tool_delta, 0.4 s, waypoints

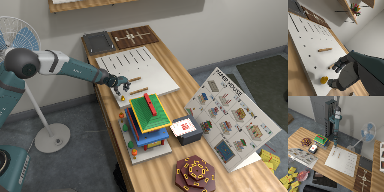R -114 832 846, 5 100 6, 69 -8 72, 30, tips 15 24 124, 24 70 126, 7 70 125. Base. Camera 928, 1 72 70, 100 -1 0

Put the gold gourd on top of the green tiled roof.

R502494557500500500501t500500500i500500500m500500500
